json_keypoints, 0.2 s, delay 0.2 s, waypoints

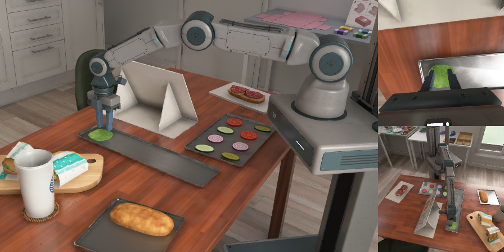R 693 -293 33, 0 1 -100, -71 70 1, 32. Base. Camera 700 1059 717, -20 -87 -45, -98 20 5
{"arm": {"points": [693.0, -293.9, 153.5, 711.6, -310.8, 33.3, 674.5, -274.4, 33.7]}, "base": [0.0, 0.0, 0.000]}

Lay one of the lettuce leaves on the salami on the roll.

{"arm": {"points": [693.0, -294.0, 148.3, 711.7, -310.9, 28.1, 674.6, -274.4, 28.5]}, "base": [0.4, -0.1, 0.001]}
